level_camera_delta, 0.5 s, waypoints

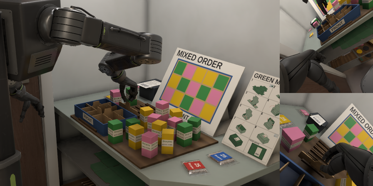R -49 590 1622, 0 100 0, 83 0 56, 14, tips 13 26 104, 19 52 105, 5 53 105, -8 34 55, -18 33 50. L -433 625 1493, -4 100 -7, -68 -8 -73, 81, tips 13 10 103, 18 -89 104, 3 -90 105, -11 -90 102, -24 -88 86. Base. Camera 678, 0 33 94, 100 0 0

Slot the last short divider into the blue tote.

R499516501500500499501t500500500i500501500r500500500l500500500 L500500500500500500500 B500500500
